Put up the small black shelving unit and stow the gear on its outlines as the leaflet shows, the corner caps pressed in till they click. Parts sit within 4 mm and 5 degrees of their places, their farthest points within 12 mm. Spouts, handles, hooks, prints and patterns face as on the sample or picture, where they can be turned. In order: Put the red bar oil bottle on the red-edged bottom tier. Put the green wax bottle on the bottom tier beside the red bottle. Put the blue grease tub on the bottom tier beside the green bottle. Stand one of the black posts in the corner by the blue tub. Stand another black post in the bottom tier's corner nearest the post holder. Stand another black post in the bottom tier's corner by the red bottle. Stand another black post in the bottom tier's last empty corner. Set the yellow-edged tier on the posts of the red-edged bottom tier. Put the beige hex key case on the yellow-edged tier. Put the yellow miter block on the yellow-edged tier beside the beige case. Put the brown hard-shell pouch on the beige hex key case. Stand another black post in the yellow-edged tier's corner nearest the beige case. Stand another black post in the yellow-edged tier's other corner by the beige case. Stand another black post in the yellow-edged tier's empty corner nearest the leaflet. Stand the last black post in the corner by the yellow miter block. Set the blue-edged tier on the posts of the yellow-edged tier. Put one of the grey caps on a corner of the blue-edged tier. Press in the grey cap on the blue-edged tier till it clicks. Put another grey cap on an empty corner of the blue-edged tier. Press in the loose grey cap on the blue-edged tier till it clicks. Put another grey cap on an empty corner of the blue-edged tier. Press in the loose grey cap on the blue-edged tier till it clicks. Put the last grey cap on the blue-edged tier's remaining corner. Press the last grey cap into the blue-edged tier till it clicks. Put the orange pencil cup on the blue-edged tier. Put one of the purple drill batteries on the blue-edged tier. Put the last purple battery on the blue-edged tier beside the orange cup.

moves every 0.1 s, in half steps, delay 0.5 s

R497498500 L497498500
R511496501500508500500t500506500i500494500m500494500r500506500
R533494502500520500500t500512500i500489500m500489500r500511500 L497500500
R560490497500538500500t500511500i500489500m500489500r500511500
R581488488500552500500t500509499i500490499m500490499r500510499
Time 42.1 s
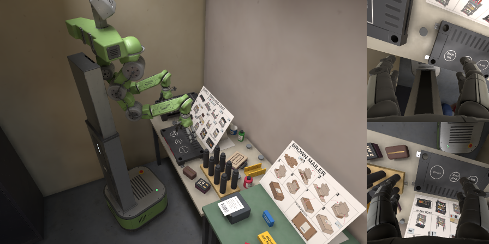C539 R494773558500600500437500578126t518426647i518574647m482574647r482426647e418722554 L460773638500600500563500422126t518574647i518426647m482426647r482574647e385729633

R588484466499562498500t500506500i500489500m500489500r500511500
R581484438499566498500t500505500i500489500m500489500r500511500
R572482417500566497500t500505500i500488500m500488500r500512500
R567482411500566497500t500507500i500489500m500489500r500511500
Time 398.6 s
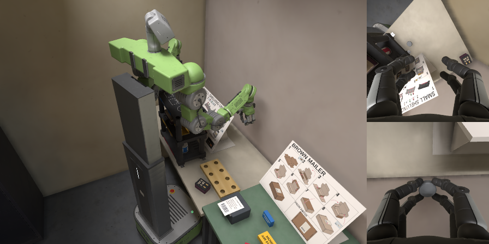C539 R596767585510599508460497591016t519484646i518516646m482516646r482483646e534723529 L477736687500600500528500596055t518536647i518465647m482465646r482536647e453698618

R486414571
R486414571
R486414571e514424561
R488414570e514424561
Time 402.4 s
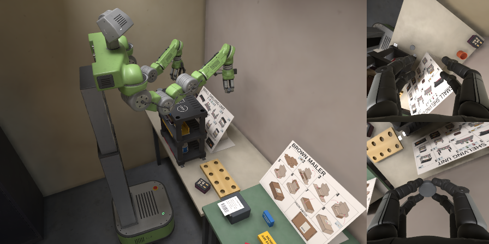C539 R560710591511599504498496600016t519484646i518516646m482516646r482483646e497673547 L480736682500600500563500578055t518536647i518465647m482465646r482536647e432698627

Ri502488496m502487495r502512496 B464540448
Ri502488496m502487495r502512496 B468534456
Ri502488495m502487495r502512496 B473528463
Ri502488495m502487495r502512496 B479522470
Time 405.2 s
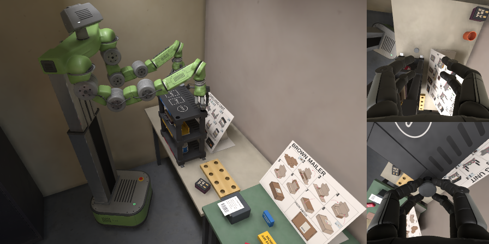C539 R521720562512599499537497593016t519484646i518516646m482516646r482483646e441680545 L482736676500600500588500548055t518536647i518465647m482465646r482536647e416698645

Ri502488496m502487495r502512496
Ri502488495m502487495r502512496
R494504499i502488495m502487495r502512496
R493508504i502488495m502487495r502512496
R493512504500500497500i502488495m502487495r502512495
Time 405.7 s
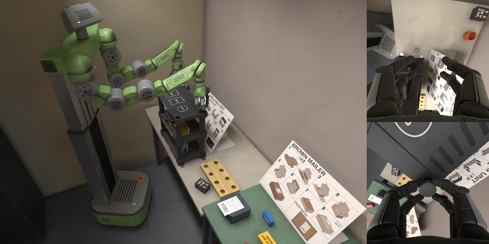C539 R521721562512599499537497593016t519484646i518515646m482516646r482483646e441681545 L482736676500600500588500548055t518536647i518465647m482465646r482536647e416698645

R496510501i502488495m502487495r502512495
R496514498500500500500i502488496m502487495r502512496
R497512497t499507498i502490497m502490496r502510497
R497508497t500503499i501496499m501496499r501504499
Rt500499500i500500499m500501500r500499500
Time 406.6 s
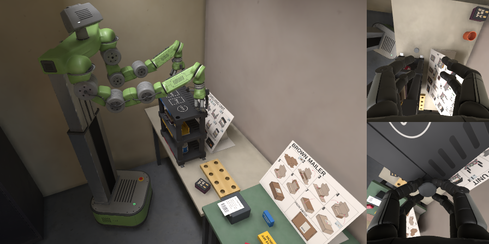C539 R520725563513599499537496593016t519484646i518516646m482516646r482483646e440684546 L482736676500600500588500548055t518536647i518465647m482465646r482536647e416698645

Rt500488501i500511500m500510500r500491500
Rt499487501i500508500r500493500
Rt499489501m500504500r500496500
Rt499492501i500501500
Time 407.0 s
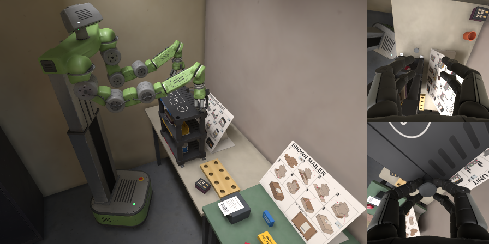C539 R521725563512599499537497593019t519483645i518518646m482518647r482481646e440684546 L482736676500600500588500548055t518536647i518465647m482465646r482536647e416698645

Rt500494501
hold
hold
R501492494503500513500t500497501
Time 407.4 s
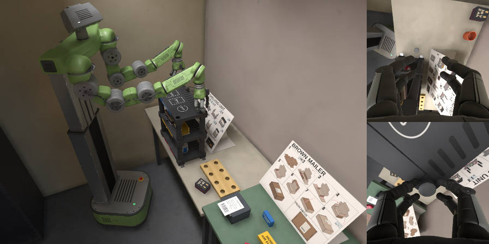C539 R521725563512599499537496593037t518473646i518527647m482527647r482473646e440684546 L482736676500600500588500548055t518536647i518465647m482465646r482536647e416698645

R501478492503500526500t500499501i500497500m500497500r500502500
R499470493504500520500t500504500i500495500m500495500r500504500
R496474498t500506500m500495500r500504500
R493486498500500500500t500506500i500495500m500495500r500504500
R493490498t500506500i500495500m500495500r500504500
Rt500506500i500495500m500494500r500504500
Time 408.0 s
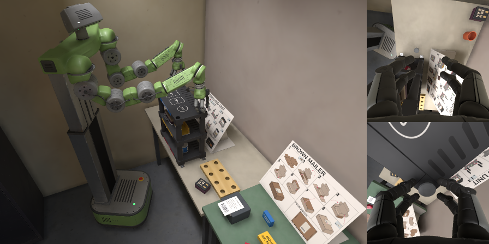C539 R521725563509600499537497593043t518468647i518527646m482527647r482473646e442682546 L482736676500600500588500548055t518536647i518465647m482465646r482536647e416698645

R496500498t500506500i500495500m500494500r500504500
R497504497t500506500i500495500m500494500r500504500
R497504497t500506500i500495500m500494500r500504500
R497506497t500506500i500495500m500494500r500504500
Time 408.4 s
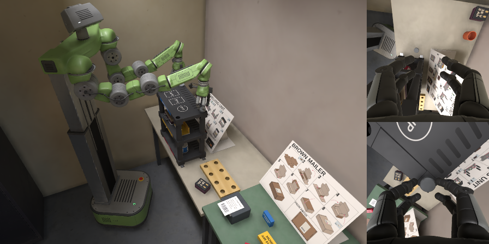C539 R521720562500600501537499593033t518473647i518522646m482522647r482477646e446671545 L482736676500600500588500548055t518536647i518465647m482465646r482536647e416698645

R495508497t500506500i500495500m500494500r500504500
R493512498t500506500i500495500m500494500r500504500
R492518496t500506500i500495500m500494500r500504500
R486542496t500501499i500496500r500504500
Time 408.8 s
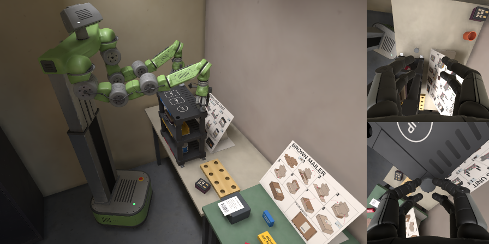C539 R521720562500600500537499593019t518481647i518516647m482515647r482481646e446671545 L482736676500600500588500548055t518536647i518465647m482465646r482536647e416698645

R481566492t500501499i500495500r500504500
R481570492r500504500
R484566493t500501500r500504500
R505502496500500500500r500505500
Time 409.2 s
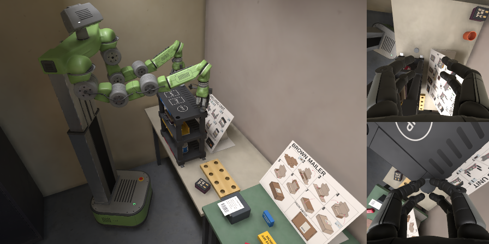C539 R521722562501600501537499593006t518488647i518510646m482509647r482486646e446672545 L482736676500600500588500548055t518536647i518465647m482465646r482536647e416698645

hold
Rr500506500
Rt500503499i500497498m500494497r500505498
Rt500504499i500496498m500492497r500505497
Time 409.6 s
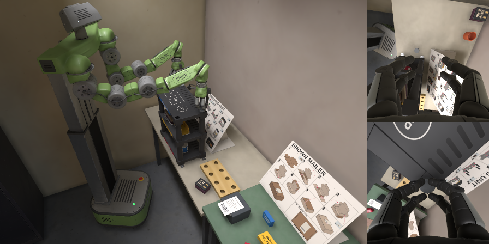C539 R520722562504600501537497593004t518487647i518508646m482508647r482489647e444676545 L481736677500600500588500548055t518536647i518465647m482465646r482536647e416698645

hold
R495492497t500506498i500492496m500488494r500510495 L492510496t500495500i500505500m500505500r500495500
R494476492500502500500t500508497i500488494m500485492r500514493 L485530494
R484468472500506500500m500486493 L471554490500502500500t500495500i500505500m500505500r500495500
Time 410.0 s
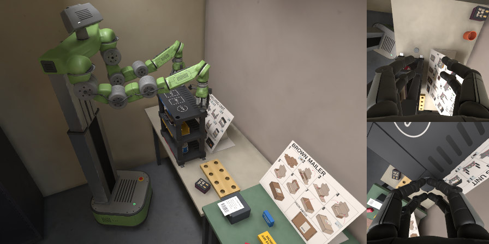C539 R522722562504600502538497593000t519489646i518505647m482506648r482493647e444675545 L483736676500600500588500548055t518536647i518465647m482465646r482536647e416698645

R469476437501512502500t500507497 L460576486500504500500t500495500i500505500m500505500r500495500e459550479
R455490410501518502500i500489495 L451594481t500495499i500506499m500506499r500494499
R449498397501522502500 L452600477500504500500t500485496i500521494m500520494r500479494
R449500397500522503500 L458604475t500497499i500504499m500504499r500496499
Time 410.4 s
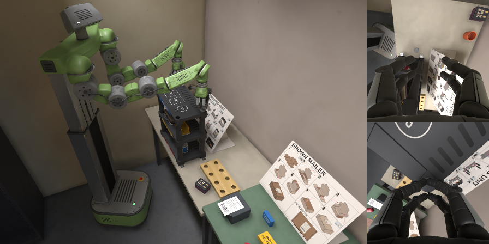C539 R521722562504600501537497593000t518492646i518504646m482504647r482493647e444675545 L482737676500600500588500548053t518535647i518465647m482466646r482535647e415699645

R451502400500520503500 L466606474502504499500t500503501i500495501m500496501r500504501
R453502402500520503500t500501500i500497499m500495498r500505498 L476608471t500507502i500490503m500490503
R454502400498522504500i500498499r500504498e469512456 L485608466500504500500t500504501e481536487
R454500400498522504500t500501499m500496498 L492606462500504500500r500502501
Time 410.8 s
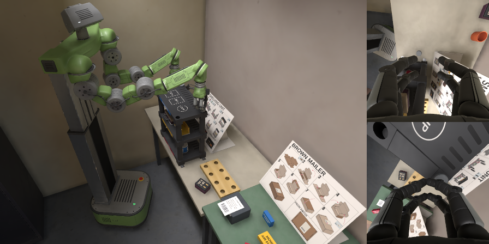C539 R516717552504600501544497590000t518492645i518504645m482504646r482493646e440675539 L475752674500600500589500546039t518528647i518472647m482472646r482528646e407709642

R453500399500522503500 L499604454
R450502399500522503500 L505602452500502497500
R451500400500520503500 L510600453500504497500
R453500402500520503500 L510590458
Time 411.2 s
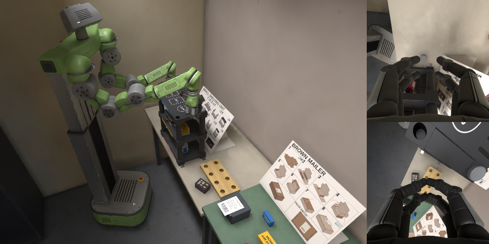C539 R506718531503600501557497582000t518492646i518504646m482504647r482493646e430679529 L468773669500600500590500544035t518526646i518475646m482475646r482525646e398722637

R455500405500520503500i500497499 L507568468
R459502419498518504500 L505546481
R466500437497514503500r500504498 L502528493499502498500
R477498459498510501500 L500516500
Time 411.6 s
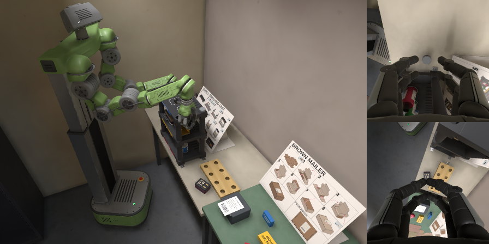C539 R497718511502600501569498572000t518491646i518504646m482505647r482492646e423680521 L468795661499600500591501542038t518527646i518473647m482473646r482527647e396729634

Re499496493 L498506501e500512500
R497498497m500496498
hold
R498498501
